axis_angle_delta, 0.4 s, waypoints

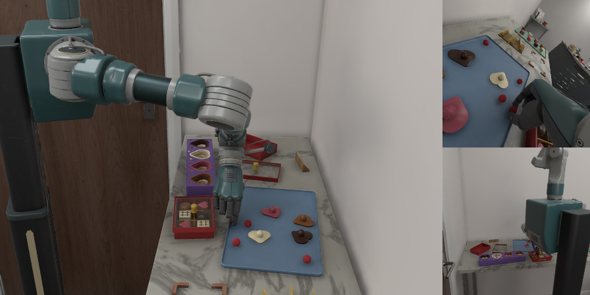R 427 -200 22, 0 -1 -100, -33 -94 1, 7, tips 15 30 125, 16 60 126, 6 44 73, -10 40 65, -21 39 59. Base. Camera 97 -1210 716, 25 87 -42, 96 -27 1

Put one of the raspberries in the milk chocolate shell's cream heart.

position: -0.1 0.3 2.5; rotation: 0.09 0.09 0.99 0.9; gripper: 0.0; thumb: 0.0 0.8 -0.2; index: 0.1 -0.8 -0.2; middle: 0.0 0.0 -0.4; ring: 0.0 0.0 -0.4; little: 0.0 0.0 -0.4
base: 0.0 0.0 0.0
